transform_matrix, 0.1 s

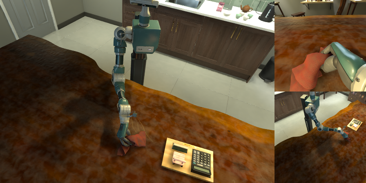R 717 -98 786, 39 48 -79, 78 -62 2, 4, tips -2 34 123, 25 47 125, 7 59 128, -10 43 56, -22 42 51. Base. Camera 1269 -147 1840, -70 8 -71, 5 100 7
matrix: 0.480 0.784 0.395 0.717 0.623 -0.621 0.476 -0.098 0.618 0.018 -0.786 0.786; gripper: 0.004; thumb: -0.002 0.034 0.123; index: 0.025 0.047 0.125; middle: 0.007 0.059 0.128; ring: -0.010 0.043 0.056; little: -0.022 0.042 0.051
base: 0.000 0.000 0.000

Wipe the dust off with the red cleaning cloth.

matrix: 0.538 0.727 0.428 0.687 0.580 -0.687 0.438 -0.152 0.612 0.012 -0.791 0.783; gripper: 0.000; thumb: 0.020 0.083 0.096; index: 0.016 0.026 0.113; middle: 0.004 0.029 0.110; ring: -0.010 0.042 0.056; little: -0.021 0.041 0.051
